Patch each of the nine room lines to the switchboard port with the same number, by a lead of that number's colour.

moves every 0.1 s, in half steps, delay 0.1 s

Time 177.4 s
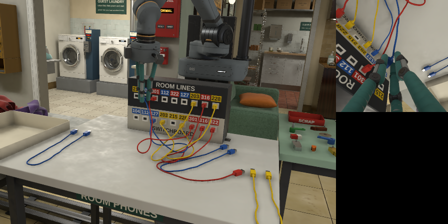C515 R482558510499599514473513405019e516446529

R568490497500534500500
R579496497500532498500
R585500497500524498500
R587504495500514500500
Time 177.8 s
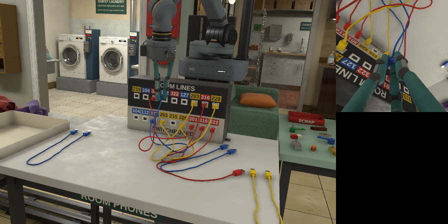C515 R498557509502599514452514413019e527444530

R575512496
R555520500
R536522506500500498500
R521520509
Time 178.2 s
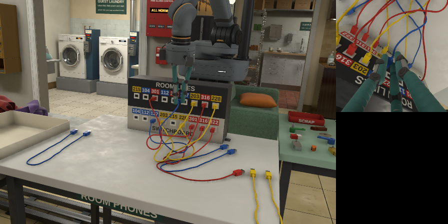C515 R511560509502599514450513414019e534443530

R509512506
hold
hold
hold
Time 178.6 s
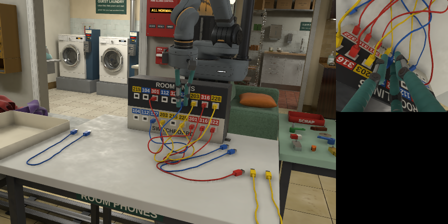C515 R513562510502599514450514414019e534444529

hold
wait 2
R500500502
R499498506
R500498510
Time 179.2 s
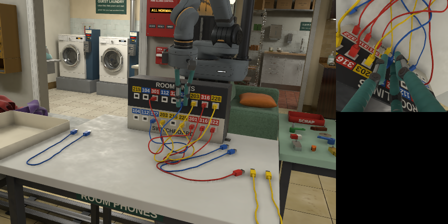C515 R512562510502599514450514414019e534444530

R502498511
R504500511
R504500511500498500500
R504500509
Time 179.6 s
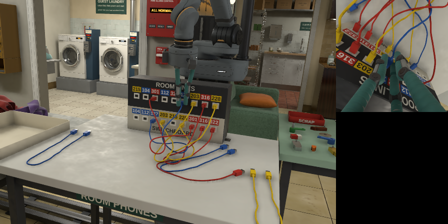C515 R513562512502599514451513414018e535443531

R506500512500496500500
R505500513
R505500515
R506500518
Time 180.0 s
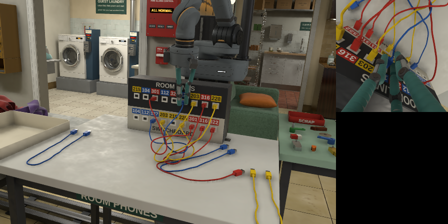C515 R513562514501599513452512413018e536442533

R508500520
R509500523
R511500525
R510500527
